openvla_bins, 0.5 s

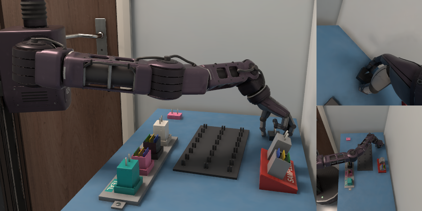R 335 80 1032, 2 96 29, 99 3 -16, 47, tips 13 10 105, 20 69 105, 5 69 106, -9 33 55, -18 33 50. Base. Camera 400, -2 -96 -29

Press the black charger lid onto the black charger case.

128 128 128 128 128 128 96 128 135 128 128 121 128 128 120 128 128 128 128 128 128 128 128 128 128
